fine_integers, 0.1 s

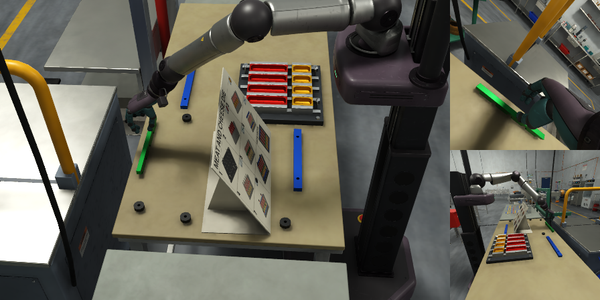R 725 50 948, -1 0 -100, 99 11 -1, 23, tips 15 28 125, 23 66 125, 7 66 125, -10 40 66, -21 39 59. Base. Camera 324 1269 2058, 9 -71 -70, -100 -9 -3
72457,5038,94784,-20900,-23392,58,2319,1492,2773,12465,2336,6585,12503,660,6600,12534,-981,4033,6624,-2143,3947,5935,0,0,0

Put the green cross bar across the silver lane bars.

72628,4442,91390,-22192,-22169,-58,2326,1509,2726,12402,2335,6597,12505,644,6547,12464,-982,4034,6637,-2121,3950,5939,-2,-9,0
